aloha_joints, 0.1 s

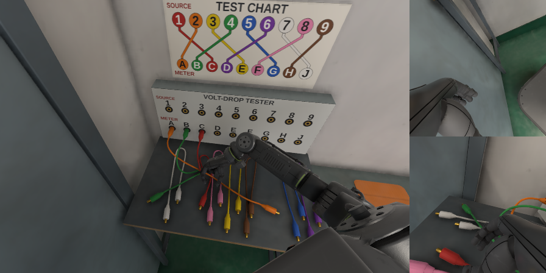R joints 14 40 -22 85 85 -68 -32, 440 -214 940, -34 33 -88, 71 71 0, 30, tips 12 18 104, 20 60 105, 5 60 105, -8 34 55, -18 33 50. L joints -52 5 0 115 0 -46 0, 123 222 793, -34 7 -94, -94 4 34, 81, tips 13 10 103, 18 -89 104, 3 -90 105, -11 -90 102, -24 -88 86. Torso joints 903. Base. Head -26 47. Camera 123 -36 1573, 61 -30 -73, -43 -90 0
[-0.907, 0.083, -0.001, 2.000, 0.001, -0.796, 0.006, 1.00, 0.013, 0.010, 0.103, 0.018, -0.089, 0.104, 0.003, -0.090, 0.105, -0.011, -0.090, 0.102, -0.024, -0.088, 0.086, 0.238, 0.697, -0.390, 1.491, 1.486, -1.189, -0.558, 0.37, 0.012, 0.018, 0.104, 0.020, 0.060, 0.105, 0.005, 0.060, 0.105, -0.008, 0.034, 0.055, -0.018, 0.033, 0.050, 0.903, 0.000, 0.000, 0.000, -0.449, 0.820]

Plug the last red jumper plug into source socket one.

[-0.907, 0.083, -0.001, 2.000, 0.001, -0.796, 0.006, 1.00, 0.013, 0.010, 0.103, 0.018, -0.089, 0.104, 0.003, -0.090, 0.105, -0.011, -0.090, 0.102, -0.024, -0.088, 0.086, 0.256, 0.664, -0.417, 1.481, 1.454, -1.175, -0.550, 0.37, 0.012, 0.017, 0.104, 0.020, 0.061, 0.105, 0.005, 0.061, 0.105, -0.008, 0.034, 0.055, -0.017, 0.033, 0.050, 0.903, 0.000, 0.000, 0.000, -0.448, 0.820]
